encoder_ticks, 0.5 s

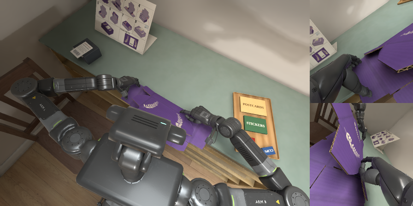R joints 83 74 -78 130 96 -41 -18, 396 -155 836, 9 20 -98, 37 90 22, 0, tips 33 78 94, 29 109 121, 6 40 64, -10 37 59, -22 37 54. L joints 90 76 -87 134 59 -53 54, 428 213 817, -1 -17 -99, -96 28 -4, 93, tips 15 7 124, 22 -100 125, 4 -101 125, -13 -101 121, -28 -99 105. Torso joints 169. Base. Camera 75 -34 1602, 39 11 -91, 38 -92 5
2991,2886,1162,3527,3146,1576,1844,0,33,78,94,29,109,121,6,40,64,-10,37,59,-22,37,54,3071,2912,1061,3576,2719,1441,2663,93,15,7,124,22,-100,125,4,-101,125,-13,-101,121,-28,-99,105,169,0,0,2048

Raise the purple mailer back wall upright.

2985,2852,1255,3399,3455,1485,1526,0,33,78,95,30,107,122,6,40,64,-10,37,59,-22,37,55,3059,2908,1050,3570,2710,1446,2671,77,18,-1,126,22,-100,125,2,-96,126,-13,-101,121,-28,-100,104,169,0,0,2048
